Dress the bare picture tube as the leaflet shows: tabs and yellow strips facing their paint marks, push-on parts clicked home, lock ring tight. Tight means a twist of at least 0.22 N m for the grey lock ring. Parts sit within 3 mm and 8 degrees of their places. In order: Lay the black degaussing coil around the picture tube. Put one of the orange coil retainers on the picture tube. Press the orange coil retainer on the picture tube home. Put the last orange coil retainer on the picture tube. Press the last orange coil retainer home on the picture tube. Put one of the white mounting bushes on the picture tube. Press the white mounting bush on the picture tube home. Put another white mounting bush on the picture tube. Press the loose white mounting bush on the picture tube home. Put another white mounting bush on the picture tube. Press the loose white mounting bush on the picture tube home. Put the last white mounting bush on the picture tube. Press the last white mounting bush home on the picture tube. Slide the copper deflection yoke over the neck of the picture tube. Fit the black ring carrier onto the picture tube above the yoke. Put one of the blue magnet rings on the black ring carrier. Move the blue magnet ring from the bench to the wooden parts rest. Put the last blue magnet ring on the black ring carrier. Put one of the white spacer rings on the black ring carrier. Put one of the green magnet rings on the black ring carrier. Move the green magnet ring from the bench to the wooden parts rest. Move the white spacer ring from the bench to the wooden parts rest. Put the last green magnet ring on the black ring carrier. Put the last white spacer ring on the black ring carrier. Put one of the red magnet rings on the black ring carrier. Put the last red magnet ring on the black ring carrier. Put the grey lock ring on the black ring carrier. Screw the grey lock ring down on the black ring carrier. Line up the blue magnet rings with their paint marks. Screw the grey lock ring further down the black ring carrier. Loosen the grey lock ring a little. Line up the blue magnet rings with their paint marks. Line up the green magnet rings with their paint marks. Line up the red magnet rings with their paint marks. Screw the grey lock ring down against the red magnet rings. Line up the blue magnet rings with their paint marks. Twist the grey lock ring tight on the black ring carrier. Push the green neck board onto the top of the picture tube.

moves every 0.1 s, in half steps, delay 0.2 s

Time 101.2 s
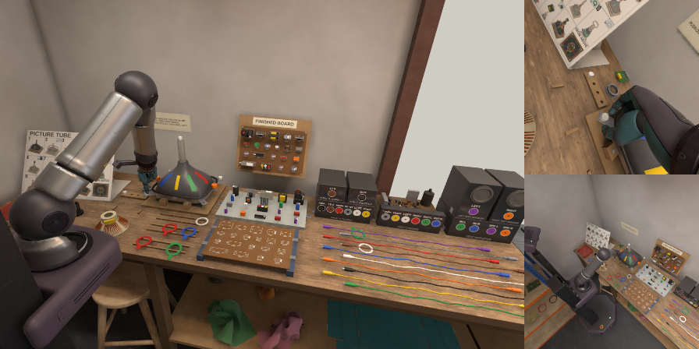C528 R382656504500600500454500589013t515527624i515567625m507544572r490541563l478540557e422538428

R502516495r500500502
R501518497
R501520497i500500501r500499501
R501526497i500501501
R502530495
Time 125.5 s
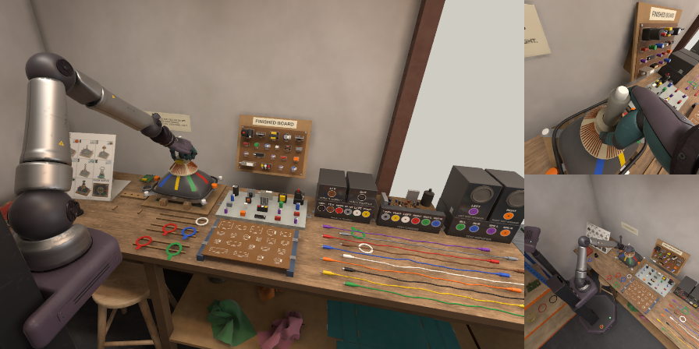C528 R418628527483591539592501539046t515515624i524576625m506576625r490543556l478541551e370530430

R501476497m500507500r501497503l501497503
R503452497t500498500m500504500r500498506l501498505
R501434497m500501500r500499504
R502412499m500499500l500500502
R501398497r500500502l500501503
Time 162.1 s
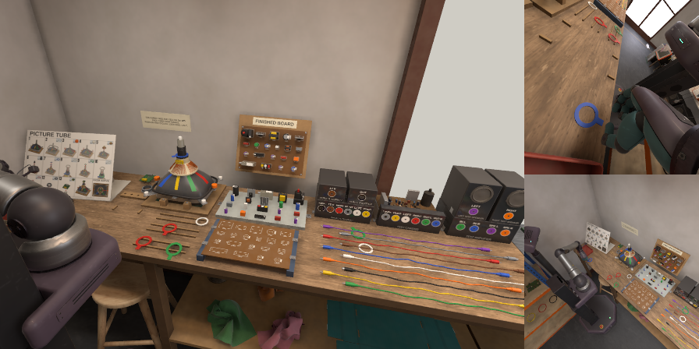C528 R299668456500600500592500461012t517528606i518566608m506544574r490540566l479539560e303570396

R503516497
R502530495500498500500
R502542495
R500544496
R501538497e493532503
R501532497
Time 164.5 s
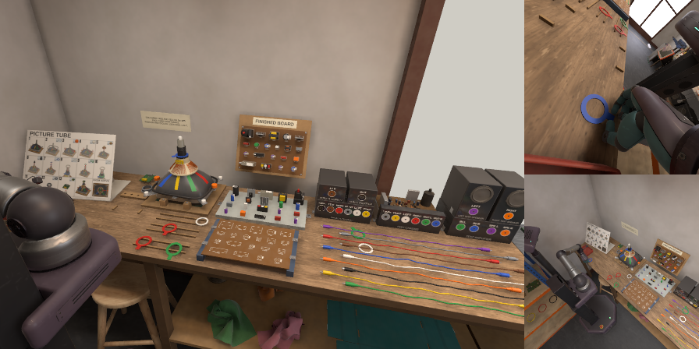C528 R299679456500600500593500462004t517533606i518560607m506543574r490540566l479539560e302578397

Rt500499500i500500501
Rt500501499i500498499m500500499r500500499l500500499
R502502499t501503498i501497498m500500497r500500497l500500498
Rl500500497
Rt501504498i501496498m500500497r500500497
R502500499t500505498i500495498m500500497r500500497l501501498
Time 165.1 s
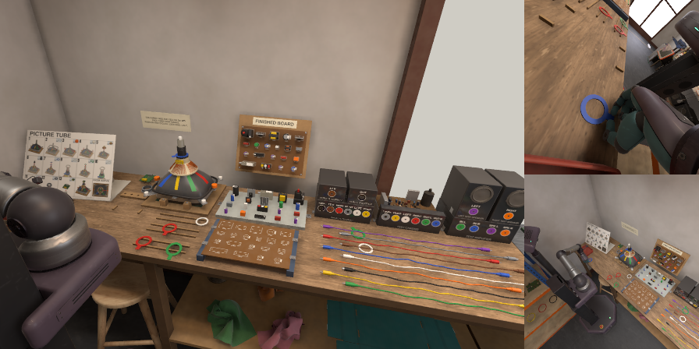C528 R299679456500600500593500462002t518533606i519558607m506544572r490540564l479539558e302578397

Ri501494498m500500497r500500497l501501498
Rt500506497m500500497r500500497l501501498
hold
Ri501494497m500500497r500501497l500500498
R502498499
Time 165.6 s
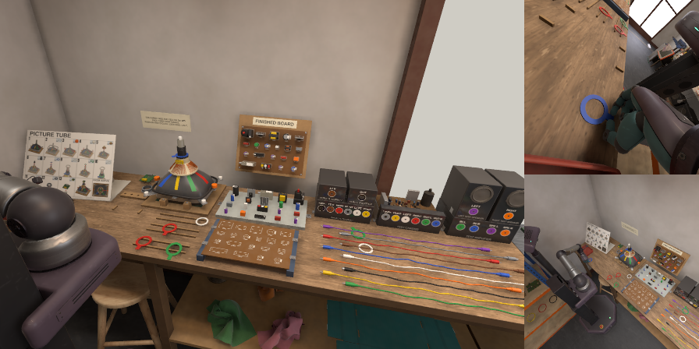C528 R299679456500600500593500462002t518533607i519558608m506544567r490540560l479540554e302578397

R502492499m500500497l500500498
R502484499
R501474497501498502500m500501498r499501498l500501498
R506466498
R529466504
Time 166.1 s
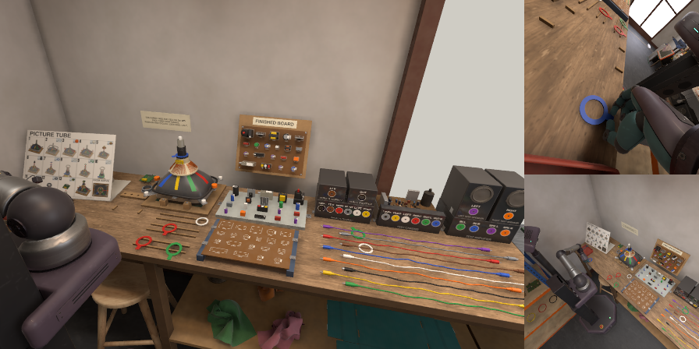C528 R299678456500600500593500462002t518533606i519558608m506544564r490541557l479541552e302577397

R559468509500498500500r500502499
R595472517500496500500
R622476522500494500500
R643482526500494500500
R657486529500492500500e517464517
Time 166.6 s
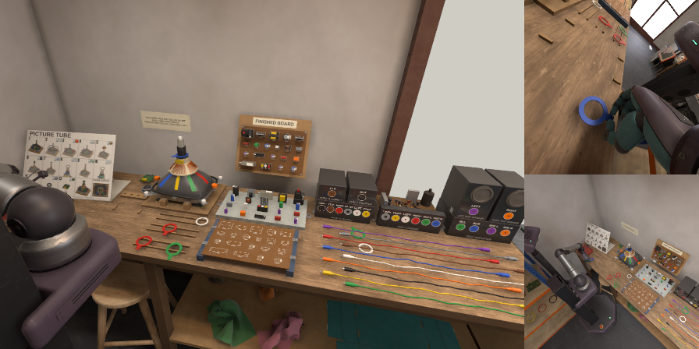C528 R311672458499600500593501464003t518533606i519558608m506545563r490543556l478541551e304569396

R666488530500492500500e518472525
R670490529499490498500
R672492530501490497500
R670496529501490497500
R670498531502492499500
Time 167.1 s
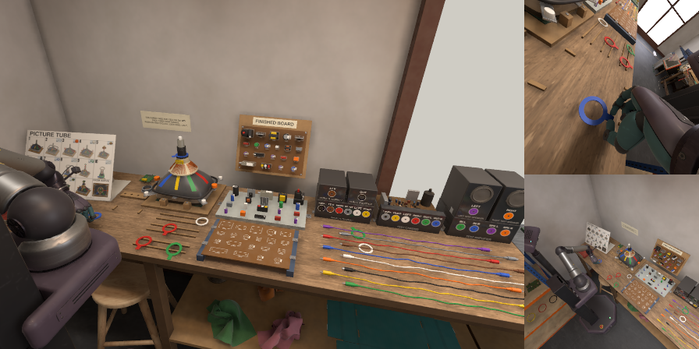C528 R343670464499600500595501470003t518533606i519558608m506545563r490543556l478541551e308562401

R670498531500492500500
R670498531500492500500
R670500529500490500500
R663500527
R653500524502492499500
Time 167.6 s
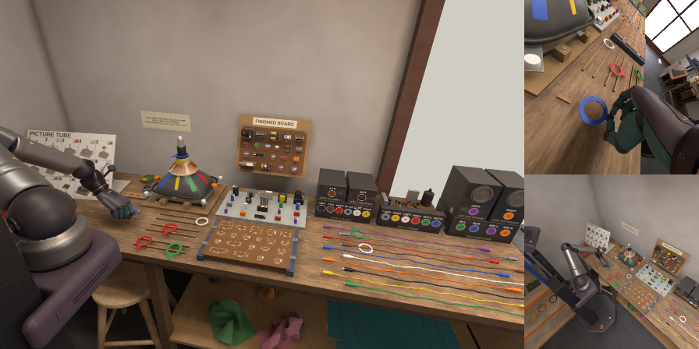C528 R377670470499600500597501476003t518533606i519558608m506545563r490543556l478541551e316560416

R633500522502494499500
R610500518501494497500
R571500511
R538498505
hold
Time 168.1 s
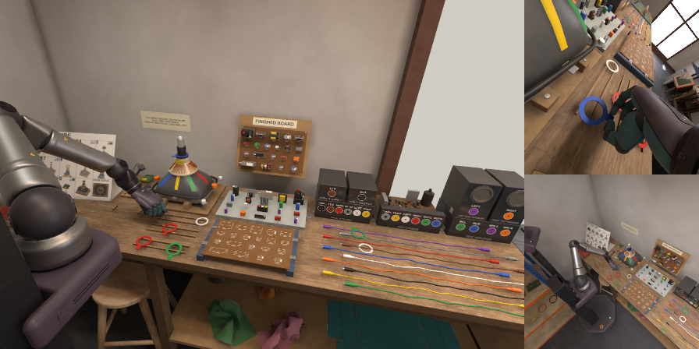C528 R402670474499600500598501480003t518533606i519558608m506545563r490543556l478541551e328560430

hold
hold
hold
R502502495508504499500
R502506493514508497500
R502516493514508497500
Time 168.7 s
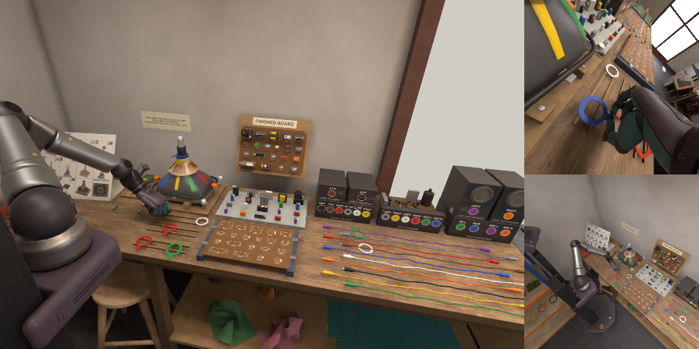C528 R404670474500600500598500480003t518533606i519558608m506545563r490543556l478541551e328560430

R502524495
R501528497
R501526497
R502520499
R501514497
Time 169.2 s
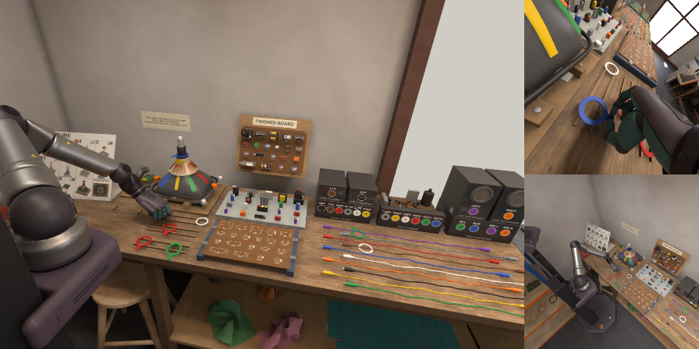C528 R404674474502600506597500477003t518533606i519558608m506545563r490543556l478541551e326564431

R501510497
R501506497
R502504499
hold
hold
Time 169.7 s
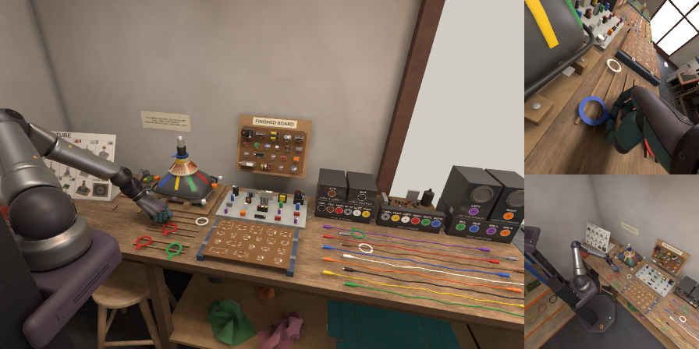C528 R404677474502600506597500477003t518533606i519558608m506545563r490543556l478541551e326566432

hold
R501500497t501505498i500495498
Rt500502499i500498499
Rt500499500i500501500
R501498497t500496501i500503500
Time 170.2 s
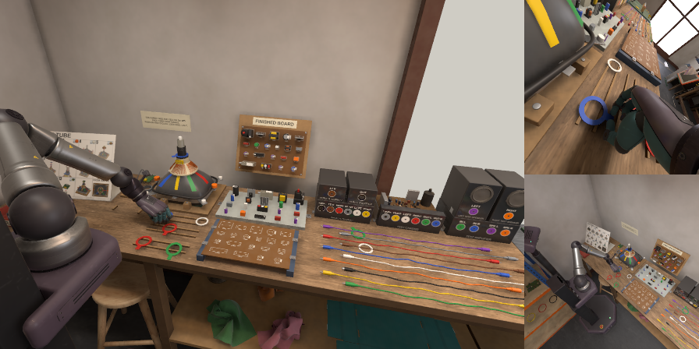C528 R404677474502600506597500477003t518533607i518558608m506545563r490543556l478541551e326566432

R501492497t500494501i500506500
R501484497t500495500i499507500m500499505r500498504l500500503
R501472497t500498499m500500506l500499503
R502462499m500500506r500498507l501498506
R502464499m500500506r500500504l500499503
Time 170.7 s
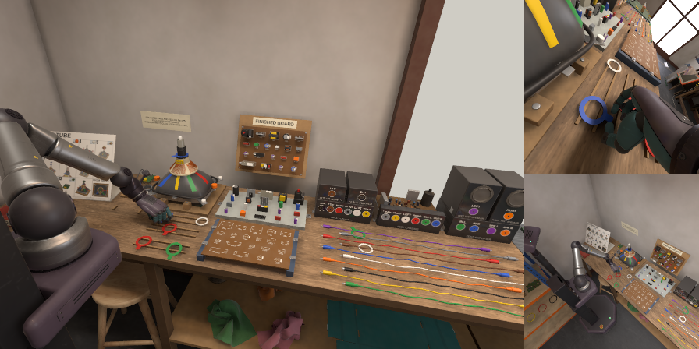C528 R404676474502600506597500477011t518528607i518564608m506544566r490542558l478541552e326565431

R502472499m500499505r500500503l500500503
R501484497r500500502l500500502
Rm500500502r500500502
Rr500500502
Rr500500502l501500501
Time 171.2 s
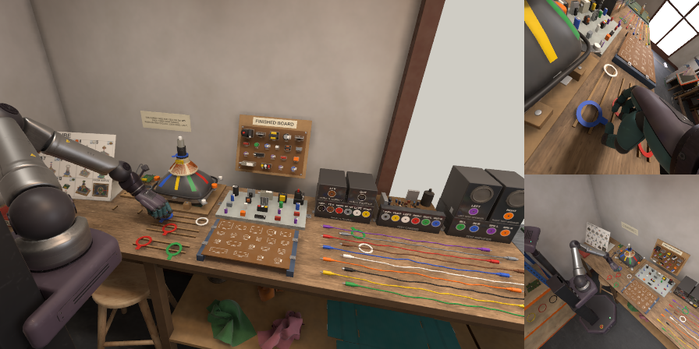C528 R404670474502600506597500477012t518528606i518566608m506543573r490541563l478540558e326561429

hold
Rr500499501
Rl500500501
Rt500497504i499504505
Rt500487514i497516515
Rt500473517i497530516
Rt499466512i499533509
Rt499473504
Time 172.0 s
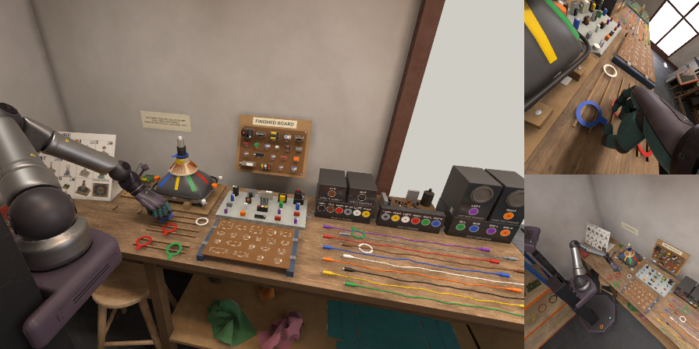C528 R404670474502600506597500477025t518520616i515577619m506544574r490540566l479539560e326561429

Rt498486499i501510498
Rt498495498
hold
Rt499499500i500503499
hold
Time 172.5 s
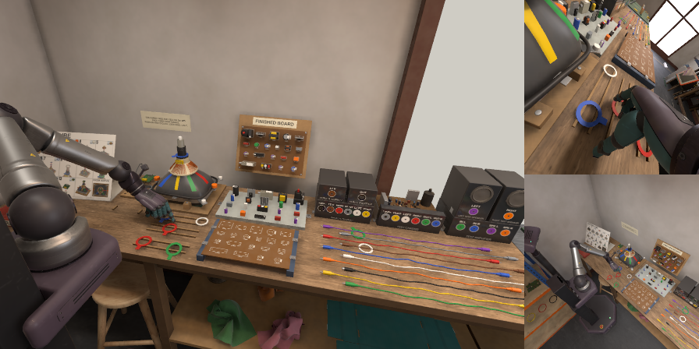C528 R404670474502600506597500477069t516489623i515602625m506544574r490540566l479539560e326561429

R502492499504500499500t500517502i500489501
R500478500512498498500i500488501
R500464500518496497500i500487500
R499454498524494495500t500509499i500490499
R499458498522494496500t500511500i500489500
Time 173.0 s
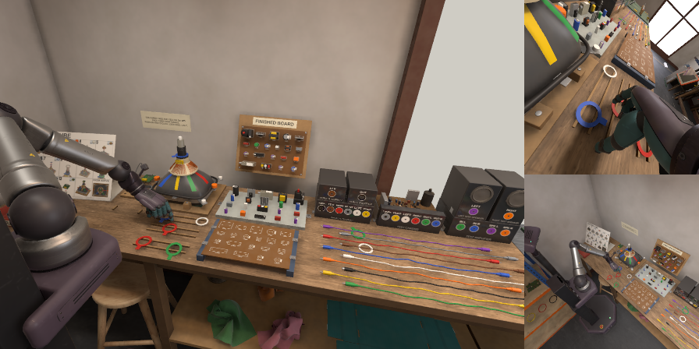C528 R404669474503600509597500477050t515503625i515592626m506544574r490540566l479539560e325559427

R499472498t500513500i500487500
Rt500512500i500487500
R502494499t500509500i500488500
Rt500509500i500490500
Rt500507500i500495500
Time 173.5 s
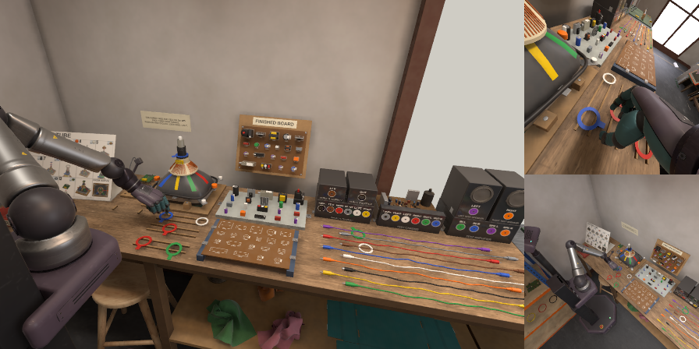C528 R404663475504598520598500480025t515519625i515574625m506544574r490540566l479539560e323556422

Rt500503500i500497500
R501500497t500502499i500497499
R501514497500504500500t500502500i500499500
R502532499500506500500t501508498i501493498m500500499r500500499l500500499
R502544499500508500500t501515496i502486496m500500497r500500497l500500497
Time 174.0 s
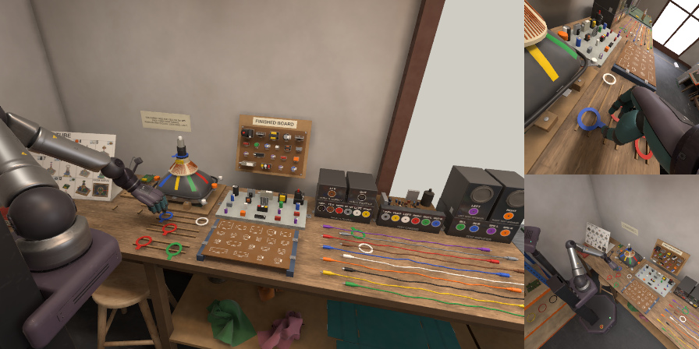C528 R404662475504598520598500480013t515526624i515566625m506544574r490540566l479539560e323557422

R502548499500508500500t500499500i500501500m499500500r500500501l500499500
R502542499i499506502m500500501r500500501
R501536497m500500502l500500502
R502526499l501500501
R501520497t500504500i500497500
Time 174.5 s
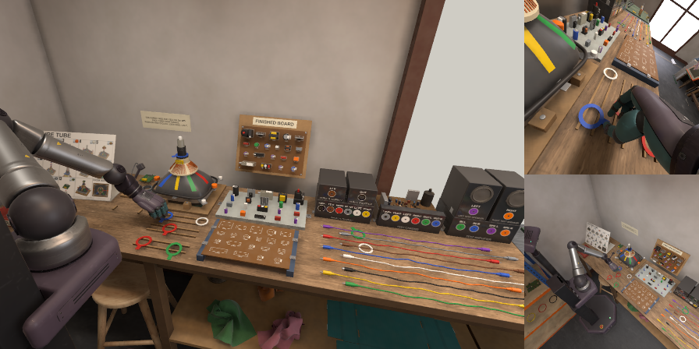C528 R404671475505598520597500475009t515529624i516564625m506544574r490540566l478539559e322564426

R501514497t500506500i500496500
R501510497i500495500
Rt500504500i500495500
R502502499t499503500i500495500
Rt500499500i500498500
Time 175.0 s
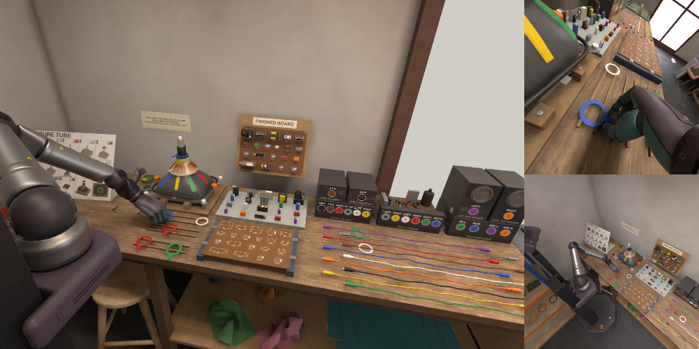C528 R404674475505598520597500475004t515533624i516561625m506544574r490540566l479539560e322566427

Rt500507498i501492497m500500499r500500499l500500499
Rt502515495i503485494m500500497r500500497l500500497
R501500497t503523491i504479491l501500497
Ri504481492m500500497r500500497
Ri503480492m500500497r500500497l501501497
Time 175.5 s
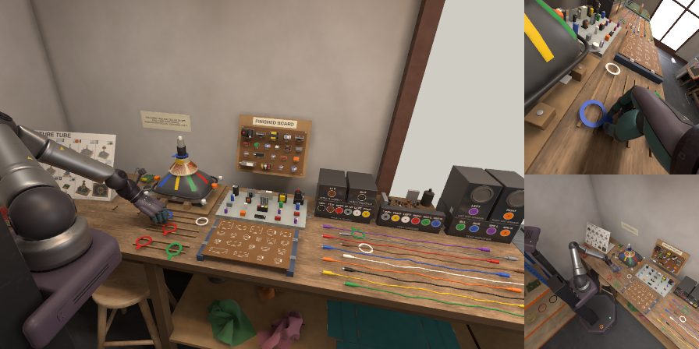C528 R404675475505598520597500475002t515534624i516558625m506544572r490540564l479539558e322566427

Ri501480491m500500497
R501500497i497479491m500500497r500500497
Rt508516494i494482491m500500497r500500497l500500498
Rt512515495i493480490m500500497l500500498
Rt514510497i494484493m500500497r500501497l500500498
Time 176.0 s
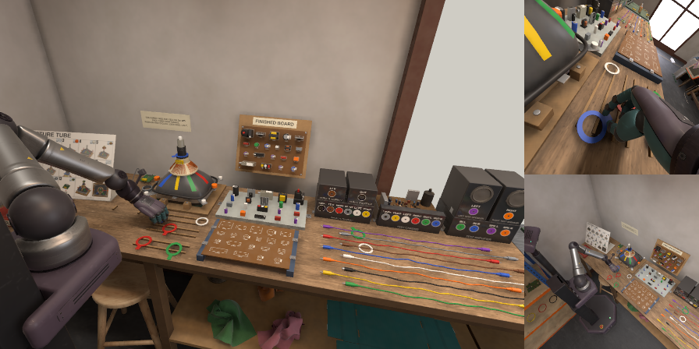C528 R404675474505598520597500475000t509540621i526555625m506544568r490540560l479540554e322566427

Rt512505499i496491496m500500497l500501498
Rt510511497
R501500497i501491497m500501498r499501499
R501492497t500513496l500501499
R501480497r499502499
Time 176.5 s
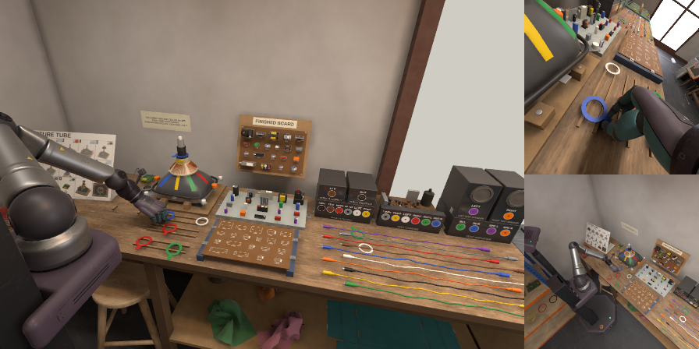C528 R404675475505598520597500475002t520534624i516558625m506544564r491541557l479541551e322566427

R503454501501502502500i502488496
R504420509501504502500
R505388519500506500500t499512496
R507360529500508500500t499508498i502491497
R507344536500512500500t499509497i502489496r500501500
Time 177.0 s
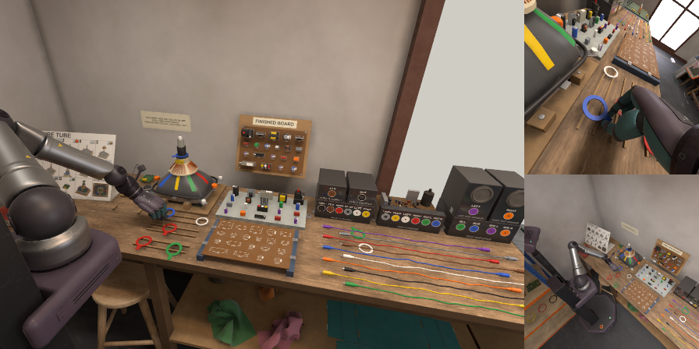C528 R404667476505598520597500474002t519535624i516559626m507545563r490542556l478542551e323559424

R508336542500514500500t500512496i502487495
R509334546500516500500t501515495i502485495
R511334550500518500500t501518494i503484494
R512336553500518500500t501520493i503482493
R512338560500518500500t501521492i504479491
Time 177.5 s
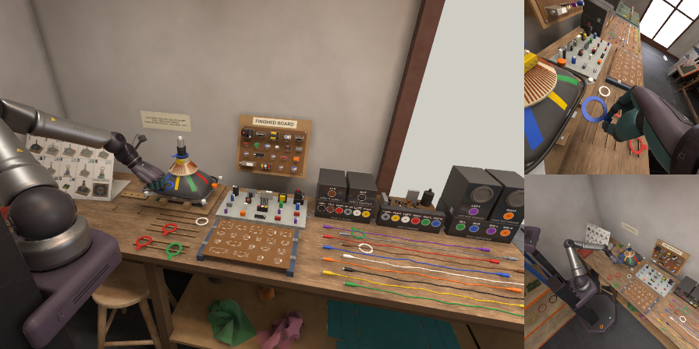C528 R405636484507598520594500466002t518535624i516558625m507545563r490543556l478542551e327546418

R513342566500516500500
R514352574500516500500
R518366579500518500500t506519492i494479489
R516390582500518500500t511517493i492479489
R517420583500516500500t514516494
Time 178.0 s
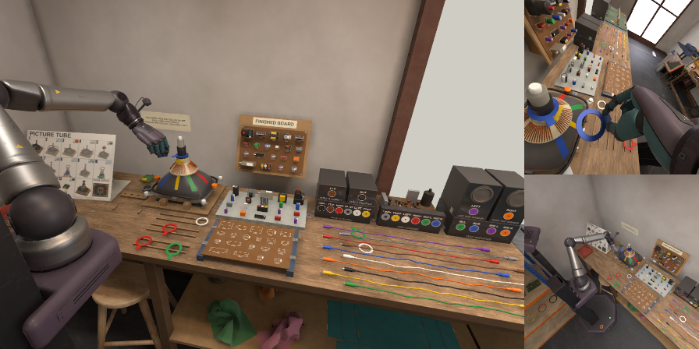C528 R408605497509598518589500455000t510540622i528555625m506545563r490543556l478541551e335541422

R516456582502514499500t515520492i500480490
R517490577502514499500i502481492
R515520567t503523491i502483493
R511534551501508502500
R508528531t497521492i500480491
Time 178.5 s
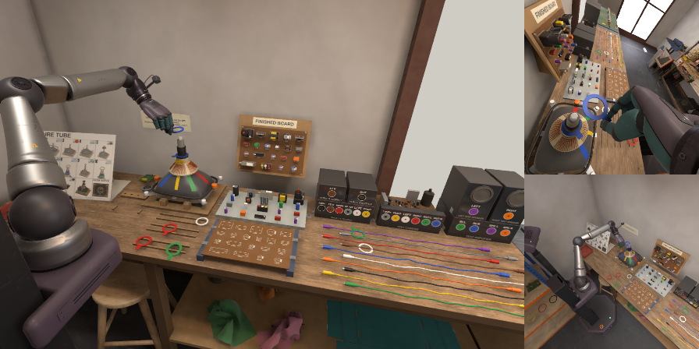C528 R411593513512598517584500445001t524534624i519557625m506545563r490543556l478541551e347548437

Rt496517493i503483493
Rt495510497i502489496
Rt495507498i501492497
hold
hold
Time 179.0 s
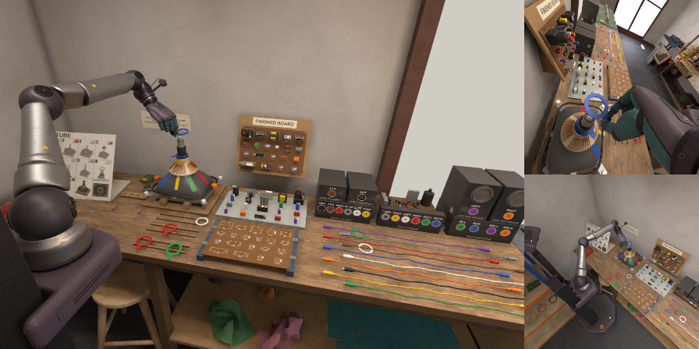C528 R412598519511598517582500443001t520535624i516559625m507545563r490543556l478541551e350551441

R503504501485486506500t500509497
R504514505468470510500
R504526511446452515500
R503538514434444517500
R504540509445454513500
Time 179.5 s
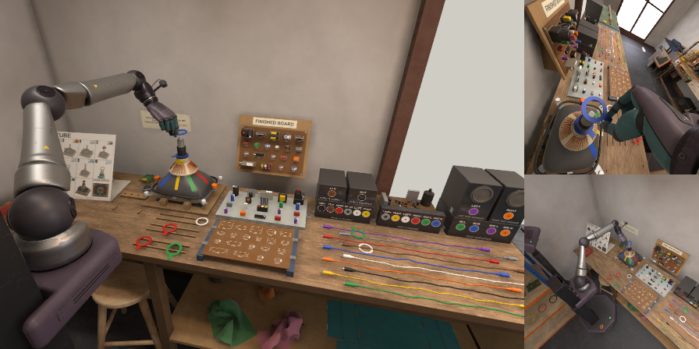C528 R412599519507599508587498451002t518534624i516559625m507545563r490543556l478541551e354553443

R504538505
R502532499
R501526497
R501528497
R501528497t499509497
